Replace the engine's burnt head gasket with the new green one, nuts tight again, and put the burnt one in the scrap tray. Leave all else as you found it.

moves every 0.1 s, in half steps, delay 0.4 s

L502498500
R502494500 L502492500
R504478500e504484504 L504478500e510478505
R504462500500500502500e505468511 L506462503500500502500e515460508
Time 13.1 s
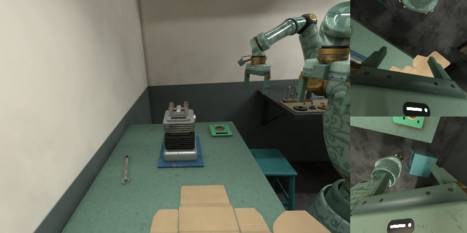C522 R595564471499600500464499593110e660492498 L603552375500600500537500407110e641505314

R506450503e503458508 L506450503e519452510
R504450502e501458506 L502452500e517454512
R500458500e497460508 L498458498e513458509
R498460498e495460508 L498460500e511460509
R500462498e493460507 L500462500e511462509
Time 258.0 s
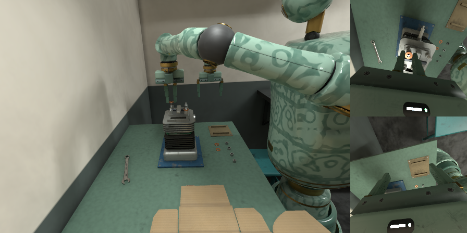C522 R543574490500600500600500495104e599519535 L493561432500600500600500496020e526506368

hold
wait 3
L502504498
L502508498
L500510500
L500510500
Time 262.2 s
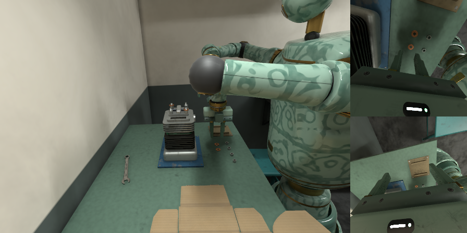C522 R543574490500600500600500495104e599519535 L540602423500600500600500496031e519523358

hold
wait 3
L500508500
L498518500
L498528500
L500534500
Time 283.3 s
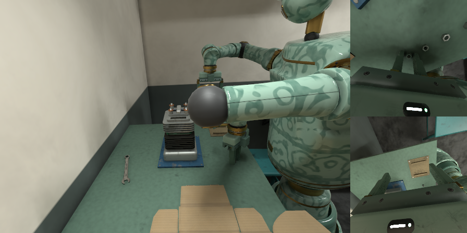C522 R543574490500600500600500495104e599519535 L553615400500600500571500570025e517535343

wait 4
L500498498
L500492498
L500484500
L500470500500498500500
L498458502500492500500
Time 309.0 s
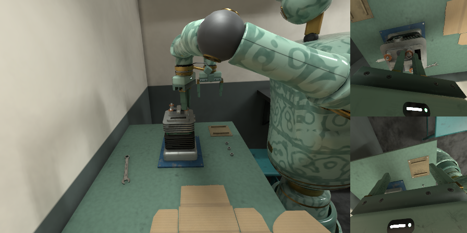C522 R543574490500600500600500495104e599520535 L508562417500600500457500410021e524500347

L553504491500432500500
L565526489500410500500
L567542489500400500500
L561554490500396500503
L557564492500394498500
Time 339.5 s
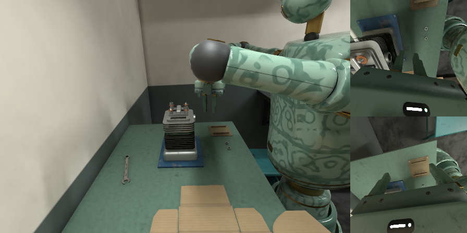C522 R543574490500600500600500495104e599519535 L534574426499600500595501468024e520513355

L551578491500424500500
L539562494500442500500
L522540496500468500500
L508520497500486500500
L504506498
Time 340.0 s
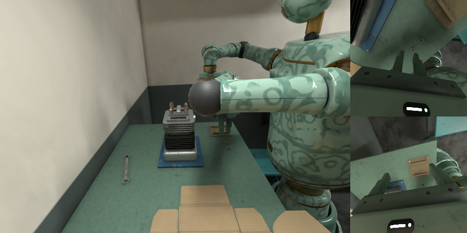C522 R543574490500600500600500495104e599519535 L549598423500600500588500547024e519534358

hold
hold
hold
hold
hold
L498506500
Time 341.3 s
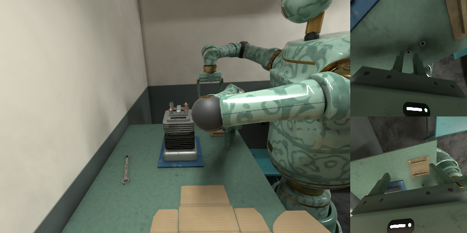C522 R543574490500600500600500495104e599519535 L554611423500600500575500566024e521547359

hold
hold
hold
L502498500500500500476
hold
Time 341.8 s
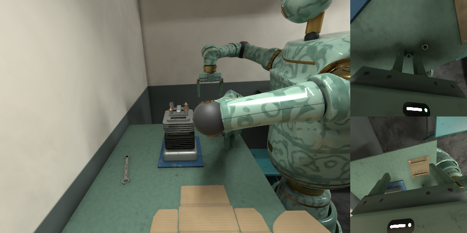C522 R543574490500600500600500495104e599519535 L553615423500600500575500566024e521549359

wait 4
L500496500
L500490498
L500476498500498500500e498494498
L500462500500496500500
L494448501500480500500
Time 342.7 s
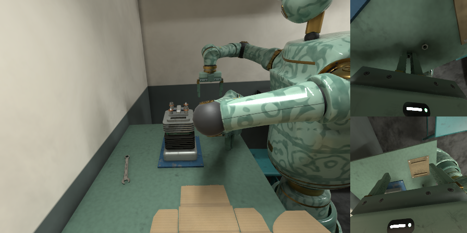C522 R543574490500600500600500495104e599519535 L554615423500600500575500566012e521549359

L486434503500456500500
L473424505498432500500
L463416508498412500500
L453414511500400500500
L447416511500398500500
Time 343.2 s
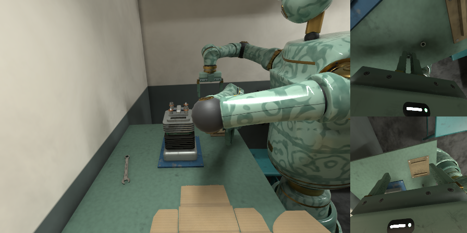C522 R543574490500600500600500495104e599519535 L552605423500600500566500575012e520544358

L442418512498398500500
L440420512498396500500e499470506
L440420514498398502500e501470510
L440420514500398502500e503460512
L438426514500398502500e505448513
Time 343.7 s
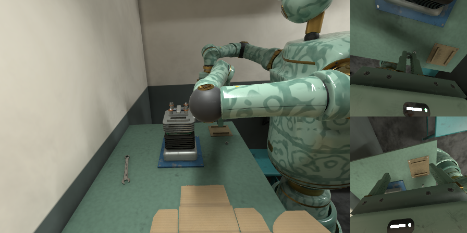C522 R543574490500600500600500495104e599519535 L540582425500600500484500599012e519535357

L434434513500400500500e507448515
L432448515500404500500e508452517
L430466515500414502500
L442484512500436502500
L467498507500462502500
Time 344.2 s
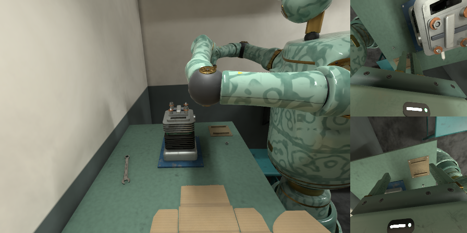C522 R543574490500600500600500495104e599519535 L525562428500600500413500549012e519526359

L486504503500484502500
hold
L500500500500500500500
hold
hold
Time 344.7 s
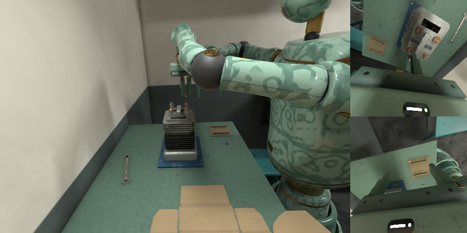C522 R543574490500600500600500495104e599519535 L508554432500600499402500481012e521520364

L502500498
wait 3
L502506500
L502514500
L502522500
L500526500
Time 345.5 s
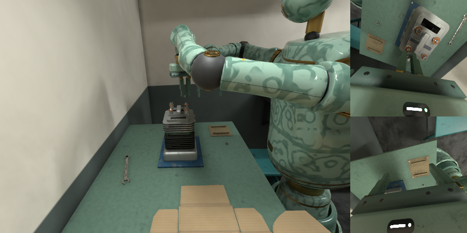C522 R543574490500600500600500495104e599519535 L508555432500600499402500480012e521520364

L500522498
L502516498
L502512500
L502508500
hold
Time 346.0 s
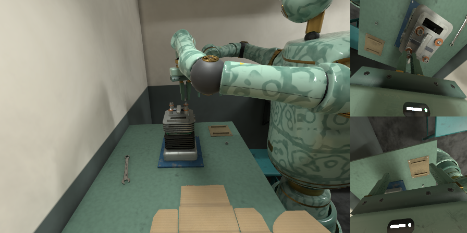C522 R543574490500600500600500495104e599519535 L508559432500600499402500480012e521523364

hold
hold
L502504500502546500500
L502504500502594500500
L502504500500610500500
L502504500500612500500
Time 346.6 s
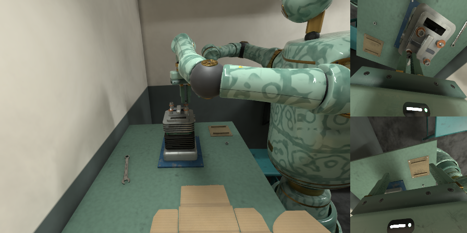C522 R543574490500600500600500495104e599519535 L508562432500600499402500480012e520525363

L502504500500614500500
L502504500500614500500
L502504500500612500500e500492498
L502506498500612500500
L502506498500612500500
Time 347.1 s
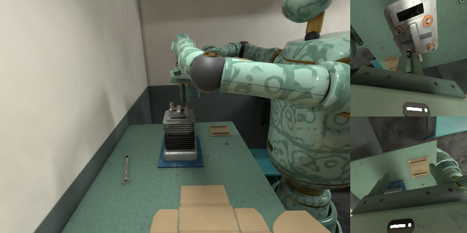C522 R543574490500600500600500495104e599519535 L508562432500600500430500571012e521519362

L502506498500612500500
L502506498500612500500
L502506498500612500500
L502506498500612500500
L502506498500614500500
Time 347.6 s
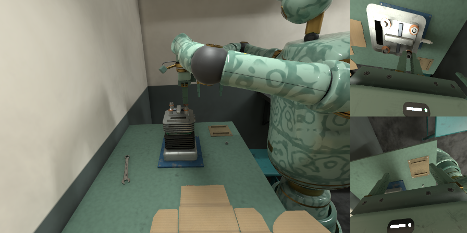C522 R543574490500600500600500495104e599519535 L508562432500600500528500596012e521515361

L502506498500614500500
L502506498500612500500
L502506498500612500500
L502506498500612500500
L502506498500612500500e500500498
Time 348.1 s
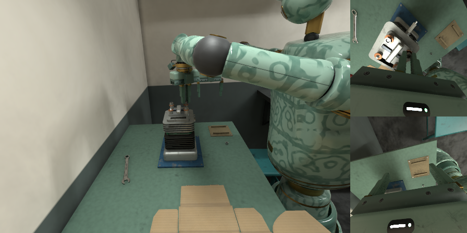C522 R543574490500600500600500495104e599519535 L508562432500600500598500522012e522510361

L502506498500612500500
L500506498500614500500
L500506498500614500500
L500506498500612500500
L500506498500612500500
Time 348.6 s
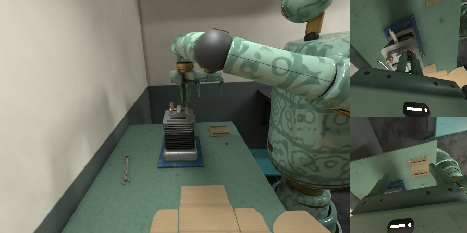C522 R543574490500600500600500495104e599519535 L508562432500600500567501426012e523508361

L500506498500612500500
L500506498500604500510
L500506498500566500509
L500502500500524500500
hold
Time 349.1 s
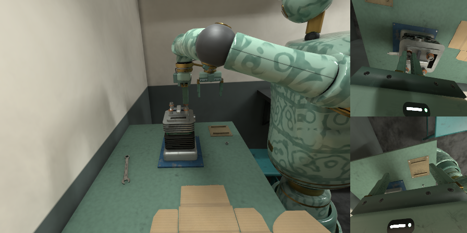C522 R543574490500600500600500495104e599519535 L508562432500600500467500406012e524505361

hold
hold
hold
L502498500500450500500
L502498500500400500500
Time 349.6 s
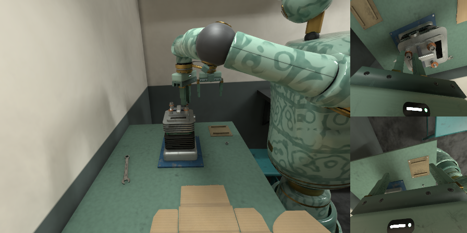C522 R543574490500600500600500495104e599519535 L508563432500600500441500419021e524505361

L500500498500386500500e494512497
L500498498500384500500
L500498500498382500500
L502498500498384500500
L504500500500384500500
L500498498500384500500e494516497
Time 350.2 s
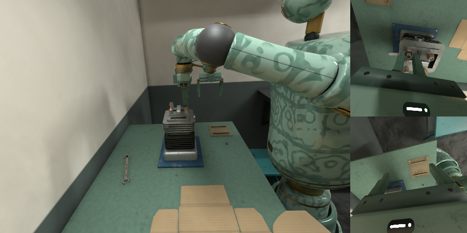C522 R543574490500600500600500495104e599519535 L508563432500600500496500400021e524506361

L500498498500384500500
L502500500500382500500
L502500500500384500500
L500498500500384500500
L500498498498384500500
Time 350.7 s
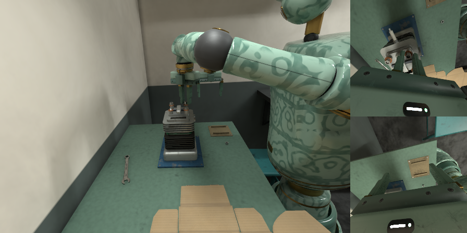C522 R543574490500600500600500495104e599519535 L508562432500600500593500463021e523509361

L500498500498384500500e498516502
L502498500500384500500
L502500500500382500500
L500500498498382500500
L500498500498384500500
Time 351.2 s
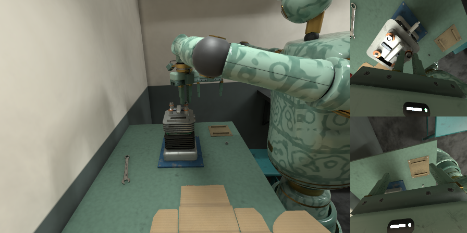C522 R543574490500600500600500495104e599519535 L508562432500600500581500559021e522511361

L502498500500384500500e496522504
L502498500500384500500
L500498498498384500500
L502498498498384500500
L502500500500384500500
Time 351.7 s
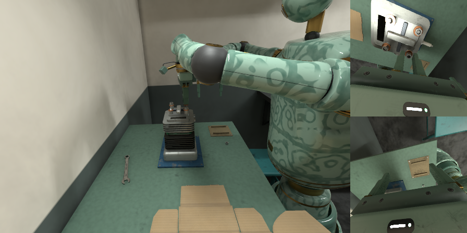C522 R543574490500600500600500495104e599519535 L508562432500600500471500596021e521517361

L500500500500392500500e497526506
L500498500498434500500
L502500500500478500479
L502498498500496500500
hold
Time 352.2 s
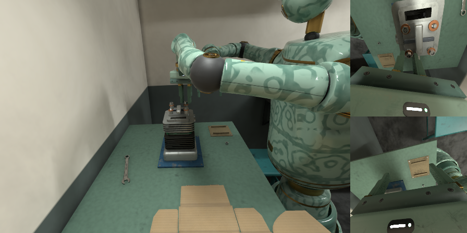C522 R543574490500600500600500495104e599519535 L508562432500600500401500517021e520523362

hold
hold
hold
L502498498500550500500
L502498498500600500500
L502498498500616500500
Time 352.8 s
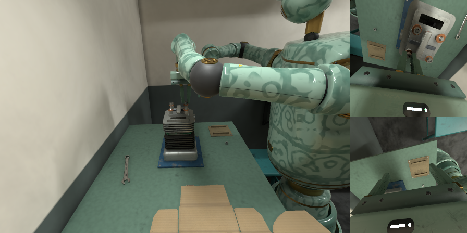C522 R543574490500600500600500495104e599519535 L508562432500600500400500497012e520524363

L500498498500618500500
L500498498500618500500
L500498498500618502500
L500500498502618502500
L500500498502618500500e500490496
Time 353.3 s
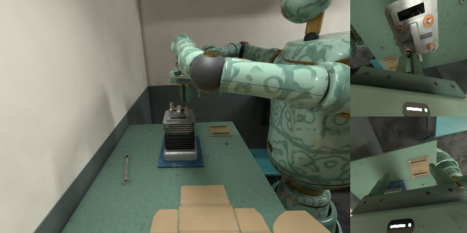C522 R543574490500600500600500495104e599519535 L508562432500600500422500562012e521520362

L500500498500616500500
L500500498500616500500
L500500500500616500500
L500500500502616500500
L500500500502618500500
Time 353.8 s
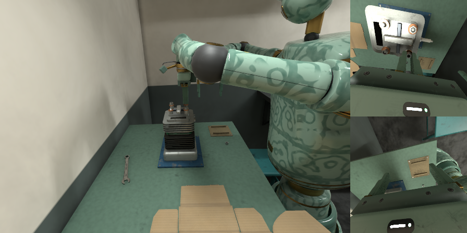C522 R543574490500600500600500495104e599519535 L508562432500600500533500594012e521514361

L500500500500618500500
L502500500500616500500
L502500500502616500500
L502500500502616500500
L502500500502616500500
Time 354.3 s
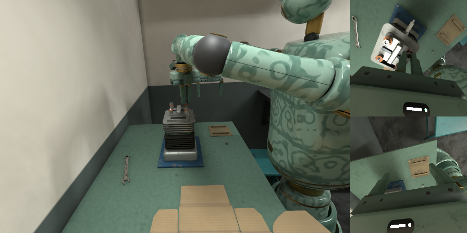C522 R543574490500600500600500495104e599519535 L508562432500600500599500511012e523510361

L502500500500618500500
L502500500500618500500e502500500
L502500500502616500500
L502500498502616500500
L502500498500616500500
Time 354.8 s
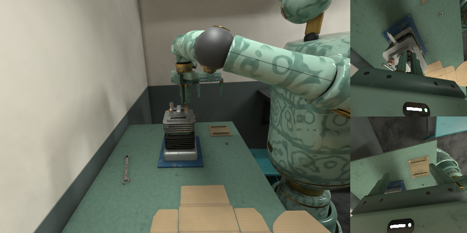C522 R543574490500600500600500495104e599519535 L508562432500600500554500416012e524506361

L502500498500608500510
L502500498500566500509
L502498498500522500500
hold
L500498500
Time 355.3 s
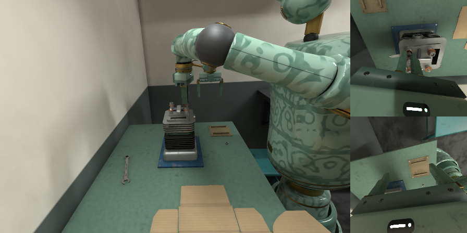C522 R543574490500600500600500495104e599520535 L508562432500600500450500414022e524505361

hold
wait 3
L500500500500452500500
L500500500500402500500
L502498498500384500500
L502498498498384500500
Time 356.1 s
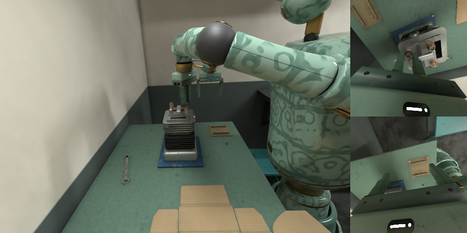C522 R543574490500600500600500495104e599520535 L508562432501600500442500419021e524505361

L502500500498384500500
L502500500500382500500e496514500
L500498500500382500500
L500498498500384500500
L500502500500384500500
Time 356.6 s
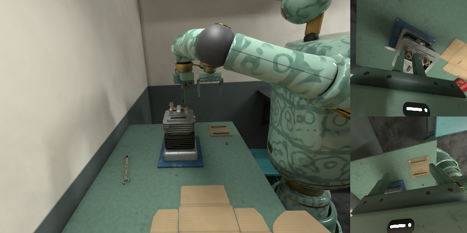C522 R543574490500600500600500495104e599520535 L508562432500600500540500408021e524506361

L500500500500384500500
L502498498498384500500e496514504
R502498498 L502498498498384500500
L500500500500384502500
L500498500500384502500
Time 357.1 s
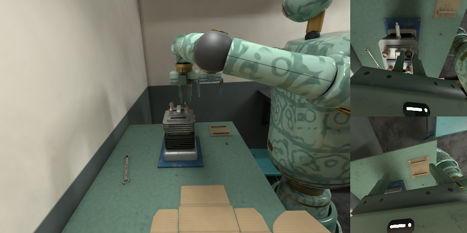C522 R543574490500600500600500495104e599519535 L508562432500600501600500496021e523509361

L502498500500384500500
L502500500500384500500e496520504
L502500498498382500500
L502500498498382498500
L502498500500384500500
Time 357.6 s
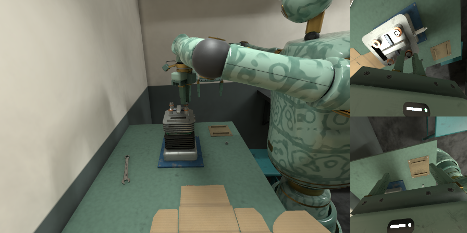C522 R543574490500600500600500495104e599519535 L508562432500600500547500588021e522513361

L500498500500384500500
L500500500500384500500
L500500498498384500500e498524504
L502500500498384500500
L502498500500392500500
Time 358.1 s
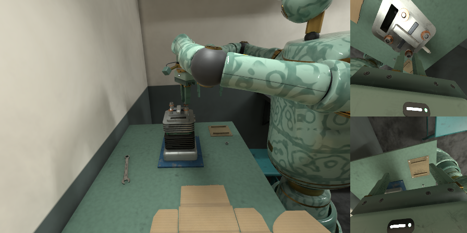C522 R543574490500600500600500495104e599519535 L508562432500600500451500587021e521517361

L500498498500434500500
L500500498500476500479
hold
hold
hold
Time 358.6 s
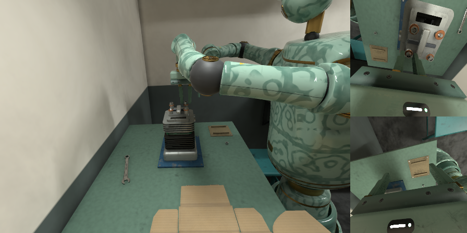C522 R543574490500600500600500495104e599519535 L508562432500600500400500502021e520523362

L502500500500502500500
hold
hold
L502500500500550500500
L502500500500600500500
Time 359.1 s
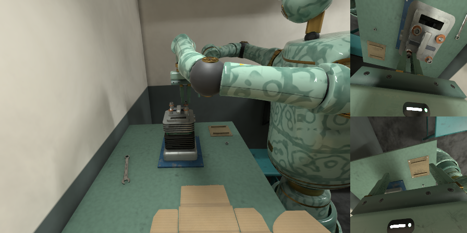C522 R543574490500600500600500495104e599519535 L508562432500600500400500497012e520523362

L502500500500614500500
L502500500500616500500
L502500500500616500500e502486498
L502500500500616500500
L502500500500616500500
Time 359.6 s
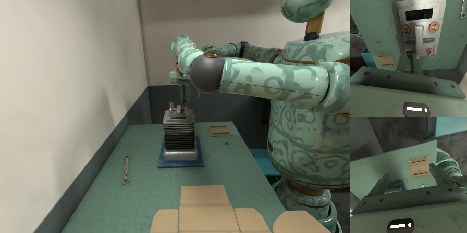C522 R543574490500600500600500495104e599519535 L508562432500600500416500554012e521519362

L502500498502616500500
L502500498502616500500
L502500498500616500500
L502500498500616500500
L502500498500618500500
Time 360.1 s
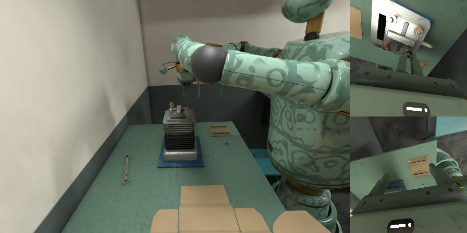C522 R543574490500600500600500495104e599519535 L508562432500600500500500600012e521515362

L502500498500618500500e502494500
L502500498500616500500
L502500498502616500500
L502500498502616500500
L502500498500616500500
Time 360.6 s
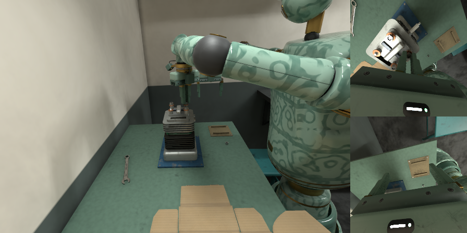C522 R543574490500600500600500495104e599519535 L508562432500600500594500533012e522511361

L502500498500616502500
L500500498500616500500
L500500498500616500500
L500500498500618500500
L500500498500618500500
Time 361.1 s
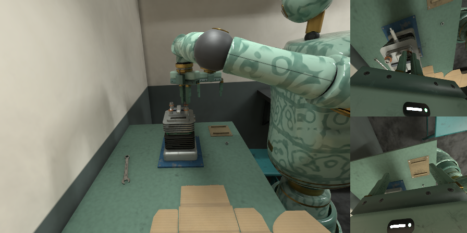C522 R543574490500600500600500495104e599519535 L508562432500600500579500438012e523508361

L500500498502616500500
L500500498502608500510
L500500498500566500509
L502500500500522500500
hold
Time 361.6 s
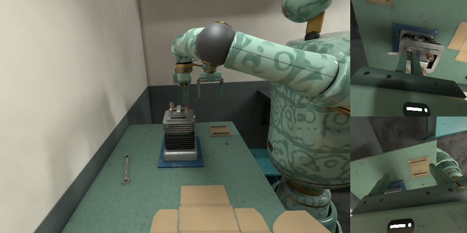C522 R543574490500600500600500495104e599519535 L508562432500600500468500405012e524505361

hold
hold
L500498498500454500500e494510497
L500498500500410500500
L500500500500396500500
L502500500498394500500
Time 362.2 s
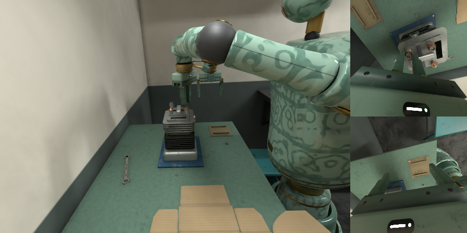C522 R543574490500600500600500495104e599519535 L508563432500600500441500419021e525504361

L502500498498392500500
L500498500500392500500
L500498500500394500500
L500498498500394500500
L502500498500394502500
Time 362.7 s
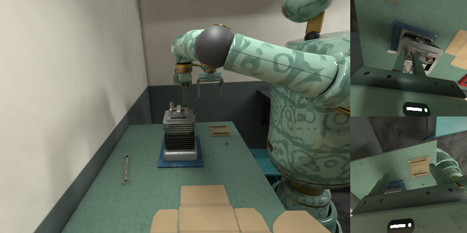C522 R543574490500600500600500495104e599519535 L508563432500600500522500402021e524507361

L502500500500394500500
L500500500500394500500e496514500
L500498500500394500500
L502498500500394500500
L502500498498392500500
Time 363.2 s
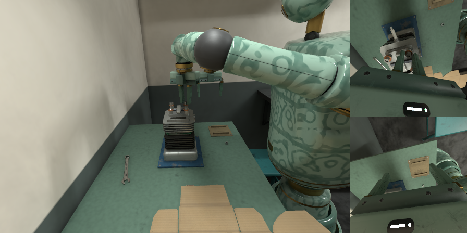C522 R543574490500600500600500495104e599519535 L508563432500600500591500459021e523508361

L500500498498392500500e496516502
L500498500500402500500
L500500500500440500500
L502498500500480500500
hold
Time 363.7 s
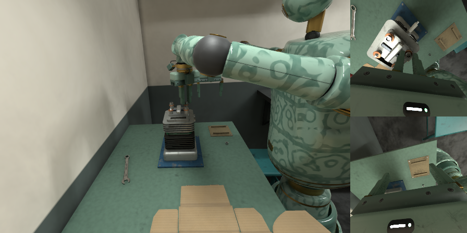C522 R543574490500600500600500495104e599519535 L508563432500600500576500565021e522512361

hold
L500500498500500500479
hold
hold
hold
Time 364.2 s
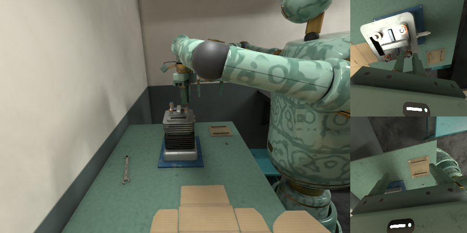C522 R543574490500600500600500495104e599519535 L508562432500600500548500588021e522513361

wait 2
L502498500500548502500
L502498500500598502500
L502500500500614500500
L502500498500614500500
L502500498500614500500
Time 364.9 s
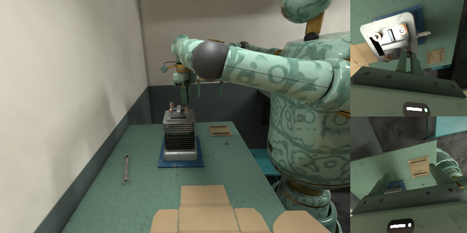C522 R543574490500600500600500495104e599519535 L508563432500600500552500585012e522512361

L502500498500612500500
L502500500500612500500
L502500500500614500500
L502500500500614500500e502496500
L502500498500614498500
